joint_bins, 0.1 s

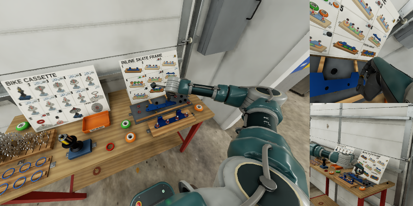R joints 71 66 -82 110 42 -78 84, 548 -312 63, 0 -1 -100, 83 -55 1, 1, tips 18 34 106, 18 57 108, 7 44 65, -10 41 58, -22 41 53. Torso joints 698. Base. Head -23 48. Camera 127 -35 567, 62 -26 -74, -39 -92 0

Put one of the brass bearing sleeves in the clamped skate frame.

124 148 128 142 132 144 113 0 128 128 128 128 128 128 128 128 128 128 128 128 128 128 128 128 128 128 128 128 128
